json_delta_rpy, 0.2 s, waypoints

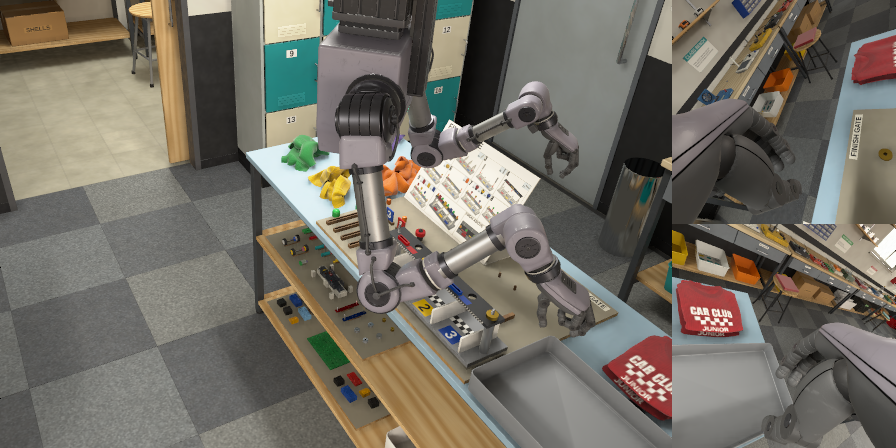R 481 -329 324, 0 0 -100, 100 0 0, 43, tips 15 18 124, 23 76 125, 5 76 125, -11 40 65, -27 38 59. L 481 325 316, 0 0 -100, -100 2 0, 17, tips 15 -31 124, 22 -63 126, 5 -63 125, -11 -40 66, -27 -38 59. Base. Camera 273 -1378 1203, -20 80 -57, 96 27 4

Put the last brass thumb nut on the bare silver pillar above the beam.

{"right": {"position": {"x": -0.1, "y": -1.2, "z": 0.0}, "rotation": {"roll": 0.1, "pitch": 0.0, "yaw": -0.2}, "thumb": {"thumb_x": -0.3, "thumb_y": -0.3, "thumb_z": 0.0}, "index": {"index_x": 0.0, "index_y": 0.5, "index_z": 0.0}, "middle": {"middle_x": 0.0, "middle_y": 0.3, "middle_z": -0.1}, "ring": {"ring_x": -0.2, "ring_y": -0.4, "ring_z": -0.2}, "little": {"little_x": -0.1, "little_y": 0.0, "little_z": 0.1}}, "left": {"position": {"x": 10.0, "y": -24.2, "z": -41.0}, "rotation": {"roll": 0.0, "pitch": 0.0, "yaw": -4.5}, "grip": 0.32, "thumb": {"thumb_x": 0.0, "thumb_y": 8.0, "thumb_z": 0.0}, "index": {"index_x": 1.0, "index_y": -9.0, "index_z": 0.0}, "middle": {"middle_x": 0.0, "middle_y": -8.0, "middle_z": 0.0}, "ring": {"ring_x": -0.1, "ring_y": -0.1, "ring_z": -0.5}, "little": {"little_x": -0.1, "little_y": -0.2, "little_z": -0.1}}, "base": {"forward": -0.1, "left": 0.0, "turn_left": 0.0}}
